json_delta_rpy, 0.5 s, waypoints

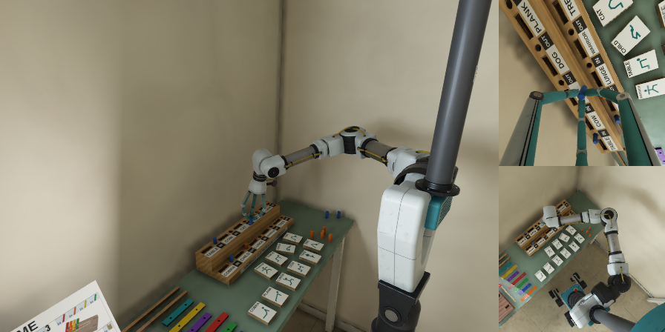R 680 -129 147, 21 3 -98, -62 78 -11, 11, tips 0 -13 199, 10 6 199, -10 5 199. Base. Camera -147 762 847, 64 -68 -35, -73 -68 0

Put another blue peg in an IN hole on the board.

{"arm": {"position": {"x": 49.2, "y": 79.1, "z": -12.0}, "rotation": {"roll": -0.2, "pitch": 1.0, "yaw": 0.0}, "grip": 0.00, "thumb": {"thumb_x": 0.0, "thumb_y": 8.7, "thumb_z": -3.0}, "index": {"index_x": -11.9, "index_y": -7.0, "index_z": -5.0}, "middle": {"middle_x": 13.0, "middle_y": -8.6, "middle_z": -5.8}}, "base": {"forward": 0.0, "left": 0.5, "turn_left": 0.0}}
